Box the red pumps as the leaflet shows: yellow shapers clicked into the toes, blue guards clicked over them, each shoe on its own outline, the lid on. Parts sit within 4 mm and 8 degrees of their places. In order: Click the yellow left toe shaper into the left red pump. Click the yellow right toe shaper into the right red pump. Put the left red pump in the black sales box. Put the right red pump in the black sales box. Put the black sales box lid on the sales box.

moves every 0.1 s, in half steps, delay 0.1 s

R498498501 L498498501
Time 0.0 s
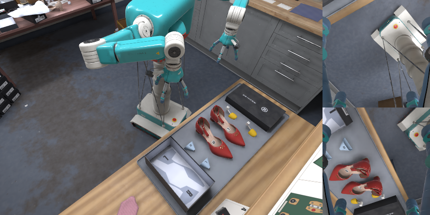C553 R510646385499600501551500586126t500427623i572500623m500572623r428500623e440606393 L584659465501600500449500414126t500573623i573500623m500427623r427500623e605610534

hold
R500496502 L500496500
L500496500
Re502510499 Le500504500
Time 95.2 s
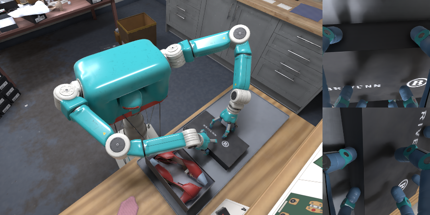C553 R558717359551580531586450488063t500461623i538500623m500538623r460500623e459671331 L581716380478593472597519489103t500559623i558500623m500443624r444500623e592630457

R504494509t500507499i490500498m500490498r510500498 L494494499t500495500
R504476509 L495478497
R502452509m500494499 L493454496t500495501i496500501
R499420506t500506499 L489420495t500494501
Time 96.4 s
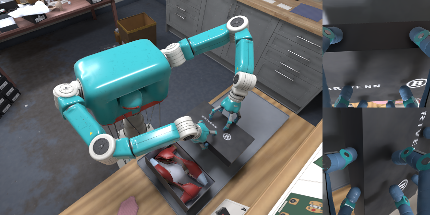C553 R546684349552579531585449488060t500461623i534500623m500534623r460500623e446656316 L569683369480594472598517489101t500558623i558500623m500443624r444500623e588617452

R418498440 L409494427499502498500t500492500e475466405
R418498440501498494500t500503499i499500499m500499499r505500499 L409494429499502498500i493500501e470472401
R418498440501498494500t500505499i495500499m500495499r508500499 L409494429499502498500t500492500e465476402
R418500440501500494500t500507499i493500499m500493499r510500498 L409494429499502498500e457478402
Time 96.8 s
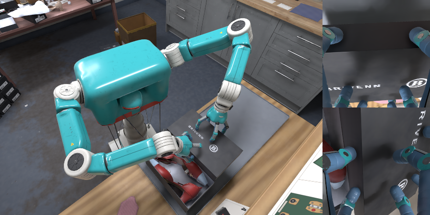C553 R528684334555577532583446487061t500460623i535500622m500535622r460500623e426659305 L551682354483595473598515489101t500557623i557500623m500443624r444500623e582611431

R420500440501500494500 L411496430499502498500e452484407
R427502446501498494500 L417498435e450490415
R434504452i499500500m500499500 L424502441i493500501
R443506458t500504499i502500500m500502500r506500499 L431506447498502501500t500492501
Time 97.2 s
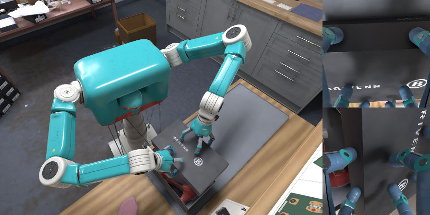C553 R511685320557576532582444486053t500462623i529500622m500529622r461500623e408662301 L535682339485595474599512488101t500557623i557500623m500443624r444500623e572608413

R451508465t500503500i504500501m500504501r504500500 L440508454
R471504482t500502500i505500501m500505501r503500500 L462504472
Rt500501500r503500500 L482500489
Ri503500500m500503500r502500500 Li493500501
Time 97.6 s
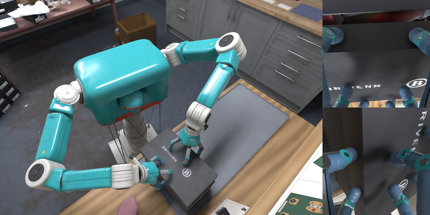C553 R502687312557576532582444486057t500461623i532500623m500532622r461500623e401664301 L526684332485595474599512488101t500557623i557500623m500443624r444500623e566609406

Ri503500500m500503500
R504498507t500501500r502500500 L493498496t500491501
R504506507t500502500i501500500m500501500r503500500 L495506497498502501500
R504514507t500505499i496500499m500496499r508500499 L495514497
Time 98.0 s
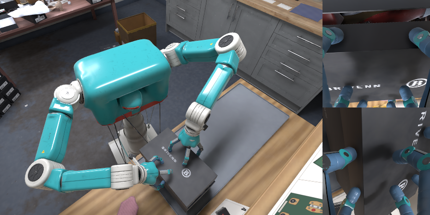C553 R502688312557576532582444486061t500461623i535500623m500535623r460500623e401664301 L526685332485595474599512488100t500557623i557500623m500443624r444500623e566609405

R505518505t500507499i493500499m500493499r511500499 L495520497
R507518506 L495518497i492500500
R513510507 L503510497
R521502507 L509502496
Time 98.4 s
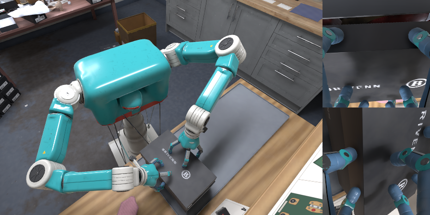C553 R502692312557576532582444486055t500461623i529500622m500530622r460500623e401666301 L526689331485595474599512488100t500557623i557500623m500443624r444500623e567611404

R525496508t500504499i501500500m500501500r507500499 L514496495t500491500
R523496508t500503500i503500501m500503501r506500500 L513496497
R518500509501500502500t500502500i504500501m500504501r505500500 L507504498497502505500
R514504510500500506500i505500501m500505501r504500500 L503512497496502509500t500492500
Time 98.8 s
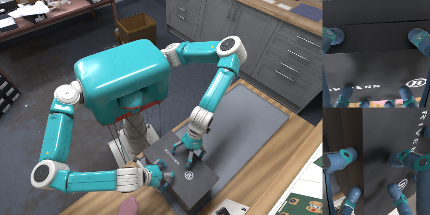C553 R506693312557576532582445486055t500461623i530500622m500530622r460500623e405666302 L530690331485595473599512488099t500556623i556500623m500443624r444500623e569613406

R514506510500498508500t500502500r503500500 L503514497495502513500t500493500i494500501
R512506509499498506500i503500500m500503500 L502514499497502512500
R510508511499498504500t500501500i502500500m500502500r502500500 L499512498498502508500i495500501
R508510510 L495510497497502503500t500494500
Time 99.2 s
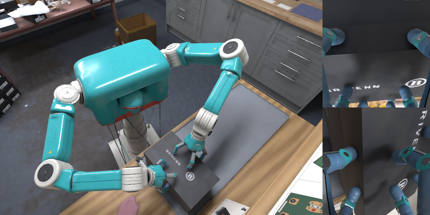C553 R507694312551580531586450486060t500461623i534500623m500534623r460500623e409665302 L531694331478594472597519488099t500555623i555500623m500443624r444500623e573617406

R506506510t500503500i499500500m500499500r504500499
Rt500506499i495500499m500495499r509500498 Li496500501
Rt500507499i493500499m500493499r511500498 L494496499
Lt500495501i496500501
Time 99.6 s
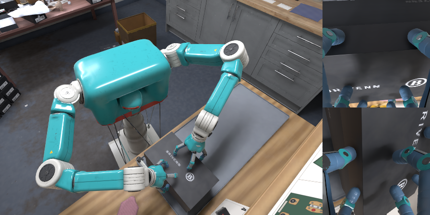C553 R507696312550581531586451487059t500460623i532500622m500533622r460500623e409665302 L531695331477593472597520488099t500556623i556500623m500443624r444500623e573618406

R506500510 L495498497
R506512510t500505499i501500500m500501500r508500499 L495510497i497500501
R506524510t500504500i503500501m500503501r506500500 L494522499
R506528510t500503500i505500501m500505501r504500500 L494524499
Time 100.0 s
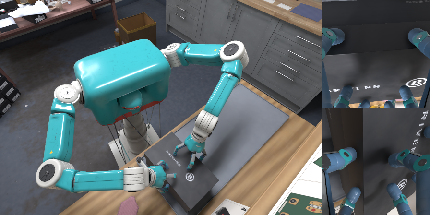C553 R507698312550581531586451487054t500461623i529500622m500529622r460500623e409667302 L531697331477593472597520488100t500556623i556500623m500443624r444500623e573619405

R506524510t500502500 L494520499
R506518510i504500500m500504500r503500500 L494516499
R506512510t500502500r502500500 L495512497
R506508510503498497500t500502500 Lt500495500i497500500
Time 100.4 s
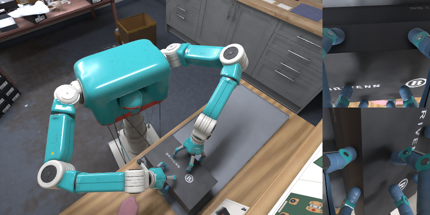C553 R507703312551581531586451487059t500461623i533500623m500534623r460500623e408669303 L531702331478593472597520488100t500556623i556500624m500443624r444500623e573620404

Rt500503500i499500500m500499500r505500500
Rt500506499i495500499m500495499r509500499
R506502510t500507499i493500499m500493499r510500499 Li498500500
R504502509i495500499m500495499 L494502499t500499501i502500501m500496500r496500500
